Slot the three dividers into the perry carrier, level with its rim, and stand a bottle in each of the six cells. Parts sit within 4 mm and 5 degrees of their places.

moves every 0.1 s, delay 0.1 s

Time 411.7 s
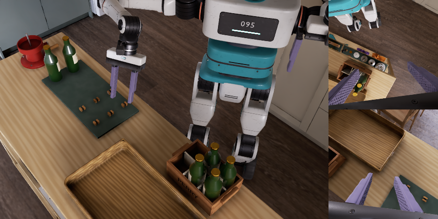C549 R454729464483591461408500540057e441683560 L607674437500600500597500477128e666625478

R459500537500512500500e511498542
R459500537500512500500e513501538
R459500536500512500500
R459500536501512501500
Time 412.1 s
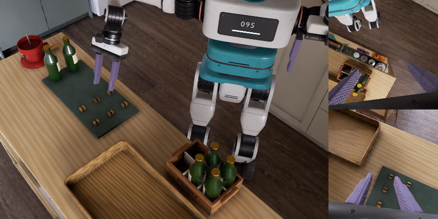C549 R435729481477591464417501556057e447682578 L607673437500600500597500477128e666625478

R459500537501512501500
R459500537500512500500
R459500537500512500500e513501520
R459500537501512501500e511502516
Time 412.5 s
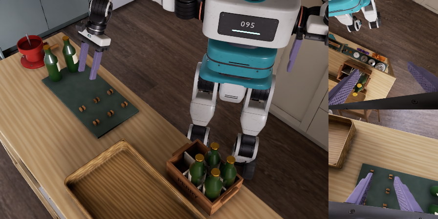C549 R417729497471591469428501570057e454681589 L607674437500600500597500477128e666625478

R459500537501512501500e510501514
R459500537500512500500
R459500537500512500500
R459500537500513501500
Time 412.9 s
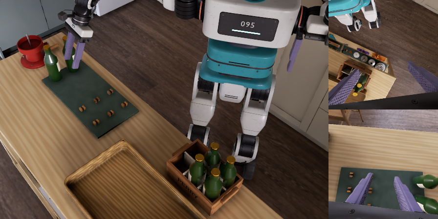C549 R399729513466591476442500582057e457681594 L607674437500600500597500477128e666625478

R460499537500513501500e503501504
R460500538501512500500e500503500
R459500537501512500500
R460500536500512501500
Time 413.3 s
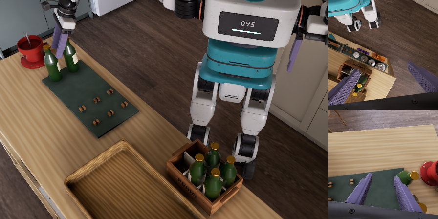C549 R381729530462591483459500591057e457681594 L607674437500600500597500477128e666625478

R463501534500511501500
R467503530501510501500
R475506521501507501500
R484507513500504501500e498504497
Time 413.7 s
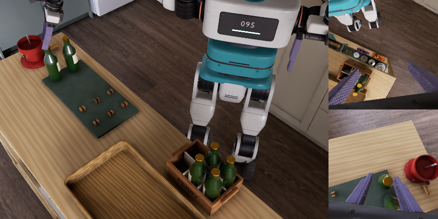C549 R366730543460591488472500596057e455680592 L607674437500600500597500477128e666625478

R493505506500502501500
hold
R500500500
hold
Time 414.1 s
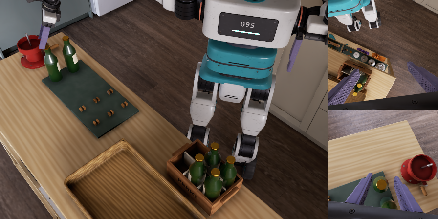C549 R364732544459591489474500597057e455681591 L607674437500600500597500477128e666625478

R500501500
R500507499
R501515499
R501521499
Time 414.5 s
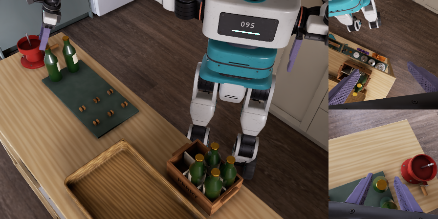C549 R365735544459591489474500597057e455682592 L607674437500600500597500477128e666625478

R500524500
R500521500
R500516500
R500508500
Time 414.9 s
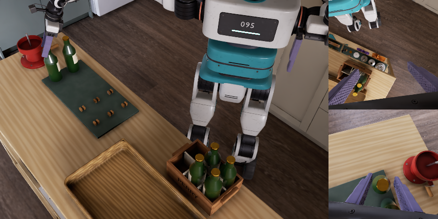C549 R365744544459591489474500597057e456682592 L607674437500600500597500477128e666625478

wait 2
R500500500500500500460
R500500500500500500460
R500500500500500500460
hold
R500500500500500500460
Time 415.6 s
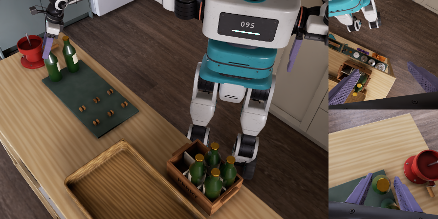C549 R365745544459591489474500597041e456682592 L607674437500600500597500477128e666625478

R500500500500500500470
hold
hold
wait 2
R500489500
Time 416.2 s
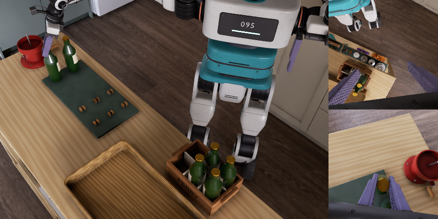C549 R365745544459591489474500597028e456682592 L607674437500600500597500477128e666625478

R501476499e500500500
R506460494500498500500e499499499
R514452487499496501500
R525458477499492501500
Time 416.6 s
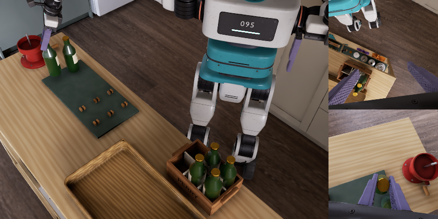C549 R367730541460591488471500596028e456681592 L606673437500600500597500477128e666624478

R533469470500490500500
R538481466500488500500
R541490463499487500500e504503505
R543495462499487500500e503505504
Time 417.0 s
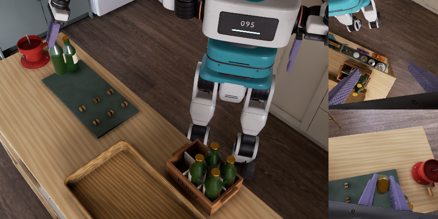C549 R384721527462591481455499589028e457680594 L606674437500600500597500477128e666625478

R543498462500487500500e499503499
R543499462500486499500e498502498
R543499462499486499500e496501495
R543498462499486500500e494501492
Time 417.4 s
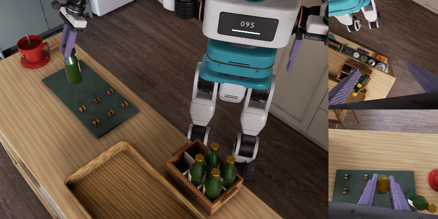C549 R402721511467591474438500578028e457681593 L606674437500600500597500477128e666625478

R543499462500487500500e491501488
R543499463500487499500
R543498463500486499500
R543498464500486500500
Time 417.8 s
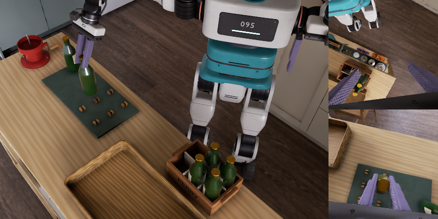C549 R421721494473591468423500564028e452681587 L606674437500600500597500477128e666625478

R544499464500487500500
R544499464499487500500
R544498465499487499500
R545498466500487499500
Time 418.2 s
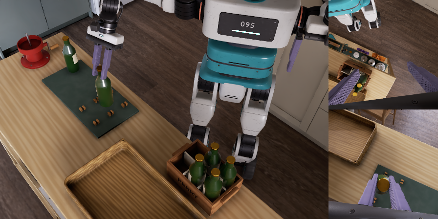C549 R441721478480591463412500547028e446681575 L606674437500600500597500477128e666625478

R546499467500486500500
R545498467499486500500
R546498468500487500500
R547498469500487500500
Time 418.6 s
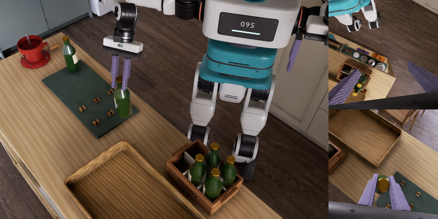C549 R461721464488591460404500528028e441683556 L606674437500600500597500477128e666625478

R547499469499487500500e496501454 Le500500499
R547499470499487500500e500499454
R548497471500486499500e503500452
R548498472500486499500e507501451
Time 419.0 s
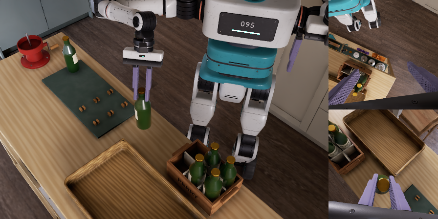C549 R482721451497591458400500508028e441683535 L607674437500600500597500477128e666625478

R548498472500487500500e510499452
R549498473500487500500
R549498474499487500500
R550499475499487500500
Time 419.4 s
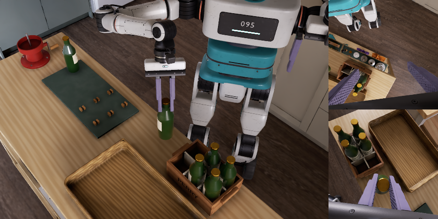C549 R504721438505591458401499488028e447683513 L607674437500600500597500477128e666625478

R549499476500487499500
R546500478500488499500
R541502481499489500500
R530507487499492500500
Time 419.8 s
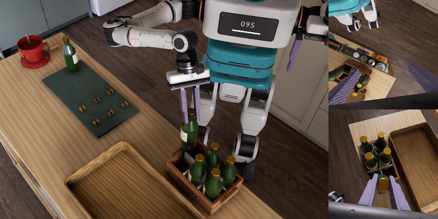C549 R524722429512591460405500470028e457684496 L607674437500600500597500477128e666625478

R517509492500496499500
R507506497500498499500
hold
hold
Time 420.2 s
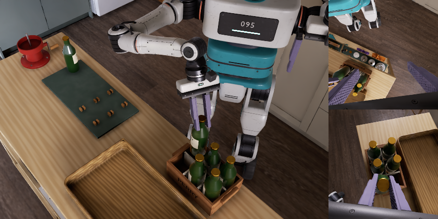C549 R529725426515591460406500466028e460686494 L607674437500600500597500477128e666625478

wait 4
R500497500
hold
hold
hold
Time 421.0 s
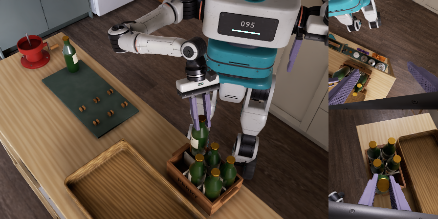C549 R529725426515591460406500466028e460686494 L607674437500600500597500477128e666625478

R499504501
R499510501
R499517501
R499520501e498507503
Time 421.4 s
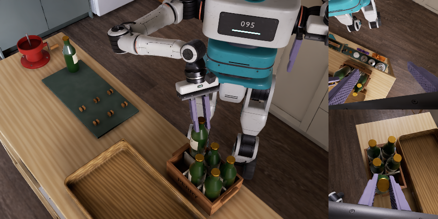C549 R529730426515590460406500466028e459688494 L607674437500600500597500477128e666625478

R499522501e497507504
R500522501
R500520501
R500517501
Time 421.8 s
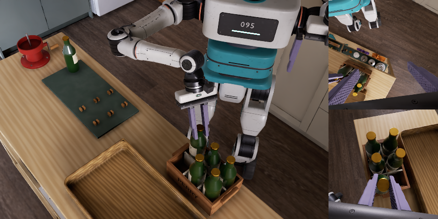C549 R529740426515590460406500466028e458692496 L607674437500600500597500477128e666625478

R500513501
R501509500500500500529
R500504500
hold
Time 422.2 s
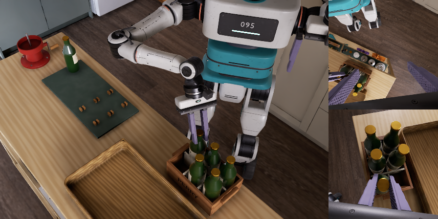C549 R529744426515590460406500466028e458694496 L607674437500600500597500477128e666625478

hold
hold
hold
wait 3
R500489500
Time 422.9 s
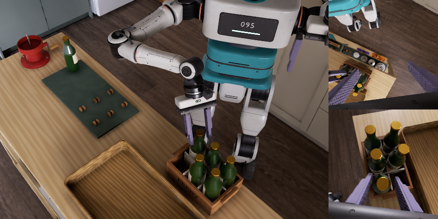C549 R529744426515590460406500466057e458694496 L607674437500600500597500477128e666625478

R499477501
R493466504500502500500
R483462508501505500500
R468474515501509500500
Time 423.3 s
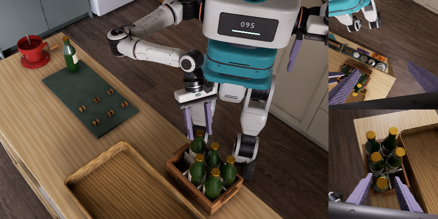C549 R526733428514590460405500468057e456688498 L607674437500600500597500477128e666625478

R456491522500512500500
R450499524500514500500
R450500524500514500500e478496544
R451501525501514500500
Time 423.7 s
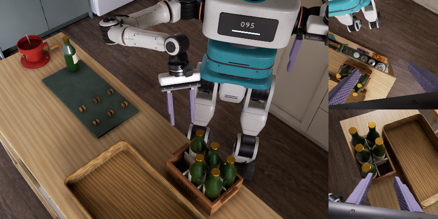C549 R507728437506590458401501486057e446687515 L606674437500600500597500477128e666625478

R451501526501514501500
R451501527501514501500
R452500528500514500500
R453500529500514500500
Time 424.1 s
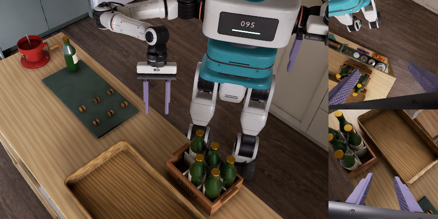C549 R485729448497591458400500508057e440685536 L607674437500600500597500477128e666625478

R454500530501514500500
R455500531501514501500
R455500533501514501500
R456500534500514500500
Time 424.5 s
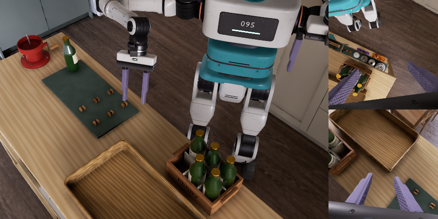C549 R465729462488591459404500529057e441683558 L607674437500600500597500477128e666625478

R457499535500514500500
R458499536501514501500e512497541
R459500537501514500500e515499538
R460500538500514500500e517499536
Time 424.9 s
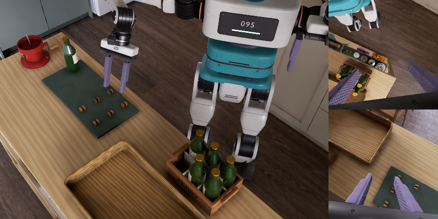C549 R446728477480591463413500548057e447681577 L607674437500600500597500477128e666625478

R461500540500515501500e519496534
R462500541500515501500e520496532
R463500541501514500500
R464500542501514500500
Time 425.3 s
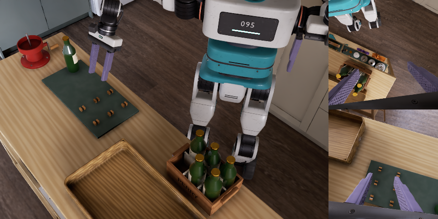C549 R428728495472591468425501567057e455679592 L607674437500600500597500477128e666625478

R466500544501514500500
R467500545500514501500e519500520
R468500545500514501500e518502518
R468500545500514500500e516501515
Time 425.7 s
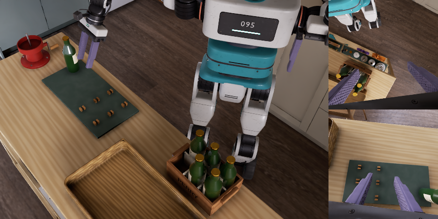C549 R413728514466591475441500581057e464679601 L607674437500600500597500477128e666625478

R469500546501514500500
R469499546501514501500
R470499547500514501500
R470500547500514500500e509500507
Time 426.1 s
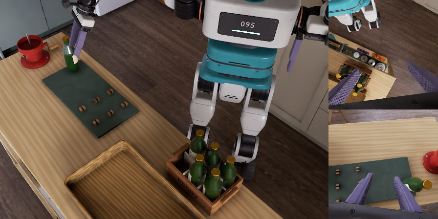C549 R399728535461591483460500592057e470678607 L607674437500600500597500477128e666625478

R470500546501514500500e505501504
R472501543501513501500e503500502
R475502539500512501500e500500500
R482505528500509500500
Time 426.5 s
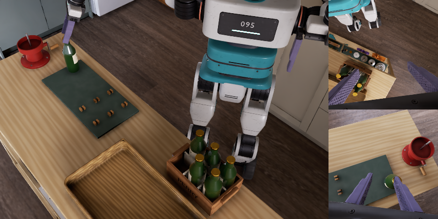C549 R386729555459591491479500598057e472679608 L607674437500600500597500477128e666625478

R489509516501505500500
R495507507501502501500
hold
hold
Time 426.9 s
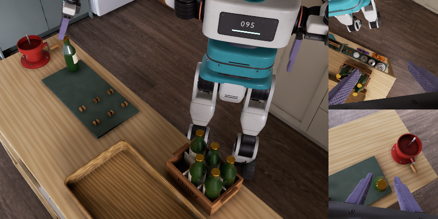C549 R382731561458591494486500599057e472679608 L607674437500600500597500477128e666625478

hold
hold
hold
R500508500
R500516500
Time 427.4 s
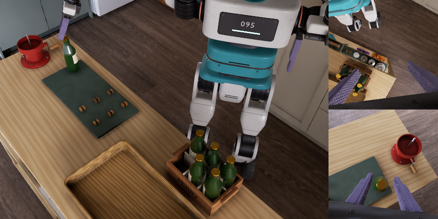C549 R382732561458591494486500599057e472679608 L607674437500600500597500477128e666625478

R500522499
R500525499
R500522500e499509500
R500516500
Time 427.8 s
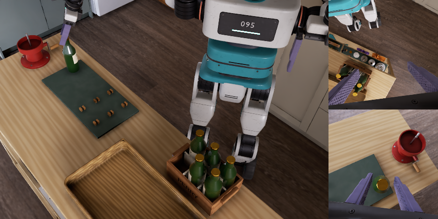C549 R382742561458591494486500599057e472682608 L607674437500600500597500477128e666625478

R500508500
hold
hold
R500500500500500500460
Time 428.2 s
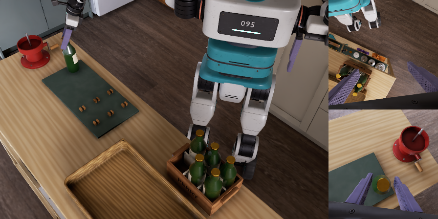C549 R382745561458591494486500599057e472683608 L607674437500600500597500477128e667625478

R500500500500500500460
R500500500500500500460
hold
R500500500500500500460
R500500500500500500490
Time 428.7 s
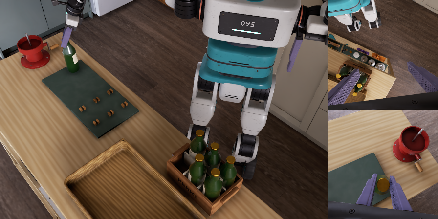C549 R382745561458591494486500599028e472683608 L607674437500600500597500477128e667625478

R500500500500500500490
R500500500500500500490
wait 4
R500489500
R501476499
R504461494500498500500
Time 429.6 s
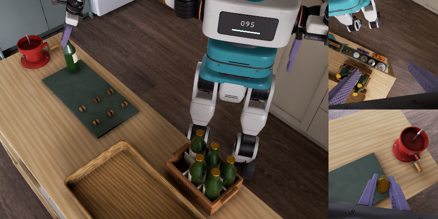C549 R382740561459591494486500599028e472681608 L606674437500600500597500477128e667625478

R509452486500496501500e500490499
R517457474500493501500e498494498
R524469464500490500500
R528480458499488500500
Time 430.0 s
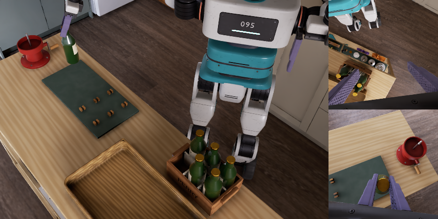C549 R389723550459591491476499597028e471677607 L606673437500600500597500477128e666625478

R531489456499487500500
R531494455500487501500
R531498454500487500500e490501492
R531499454499486500500e488503490
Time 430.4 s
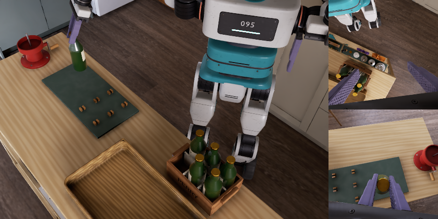C549 R403721530461591483457499590028e468676604 L607674437500600500597500477128e666625478

R532499455499486500500e487503489
R533498455500487500500e483500484
R533498455500487499500e481502482
R533499455500486499500
